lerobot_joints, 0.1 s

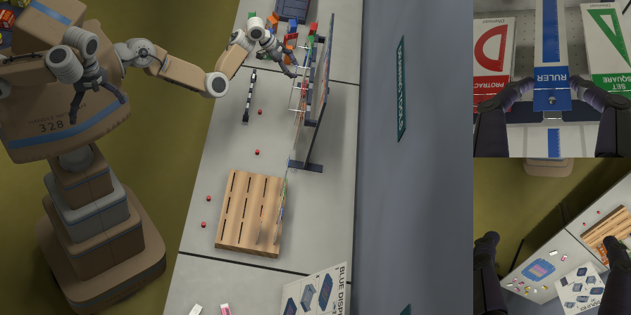R joints 156 -18 -124 50 62 107 -152, 253 49 537, 9 0 -100, 0 100 0, 126, tips 0 -74 146, 0 74 147. L joints 40 42 97 86 -47 -98 -106, 193 839 245, 48 53 -70, -74 68 0, 41, tips 0 28 146, 0 -29 147. Torso joints 577. Base. Camera 1239 -231 1729, -45 36 -82, 54 84 7
{"right_j1.pos": 155.8, "right_j2.pos": -18.1, "right_j3.pos": -124.1, "right_j4.pos": 50.3, "right_j5.pos": 62.5, "right_j6.pos": 107.2, "right_j7.pos": -152.2, "right_grip.pos": 100, "right_thumb_x.pos": 0.0, "right_thumb_y.pos": -74.4, "right_thumb_z.pos": 146.1, "right_index_x.pos": 0.0, "right_index_y.pos": 73.6, "right_index_z.pos": 146.7, "left_j1.pos": 40.4, "left_j2.pos": 42.1, "left_j3.pos": 96.9, "left_j4.pos": 85.9, "left_j5.pos": -46.7, "left_j6.pos": -97.8, "left_j7.pos": -106.1, "left_grip.pos": 32, "left_thumb_x.pos": 0.0, "left_thumb_y.pos": 28.4, "left_thumb_z.pos": 145.9, "left_index_x.pos": 0.0, "left_index_y.pos": -28.9, "left_index_z.pos": 146.6, "t1.pos": 577.0, "forward.pos": 0.0, "left.pos": 0.0, "turn_left.pos": 0.0}

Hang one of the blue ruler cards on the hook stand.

{"right_j1.pos": 155.8, "right_j2.pos": -18.1, "right_j3.pos": -124.1, "right_j4.pos": 50.3, "right_j5.pos": 62.5, "right_j6.pos": 107.2, "right_j7.pos": -152.2, "right_grip.pos": 100, "right_thumb_x.pos": 0.0, "right_thumb_y.pos": -74.4, "right_thumb_z.pos": 146.1, "right_index_x.pos": 0.0, "right_index_y.pos": 73.6, "right_index_z.pos": 146.8, "left_j1.pos": 36.5, "left_j2.pos": 44.4, "left_j3.pos": 92.7, "left_j4.pos": 78.9, "left_j5.pos": -43.5, "left_j6.pos": -91.7, "left_j7.pos": -102.5, "left_grip.pos": 20, "left_thumb_x.pos": 0.0, "left_thumb_y.pos": 17.7, "left_thumb_z.pos": 143.0, "left_index_x.pos": 0.0, "left_index_y.pos": -13.1, "left_index_z.pos": 142.7, "t1.pos": 577.0, "forward.pos": 0.1, "left.pos": 0.1, "turn_left.pos": 0.0}
